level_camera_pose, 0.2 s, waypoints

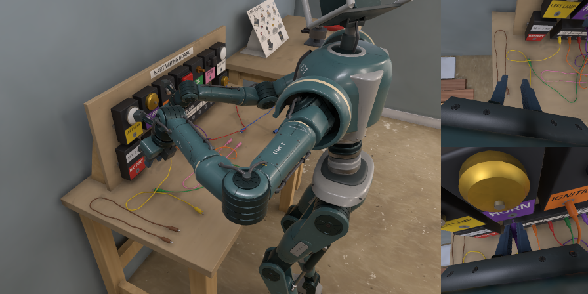R -231 679 1095, -58 75 31, 49 2 87, 11. L -197 608 769, -37 87 33, 68 0 74, 28. Base. Camera 882, 0 59 81, 100 1 0
R442670524442575531549502587011 L451652442463587533568500574028 B500500500

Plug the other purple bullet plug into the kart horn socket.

R438670526440574531548502588000 L451652442464587533567500574028
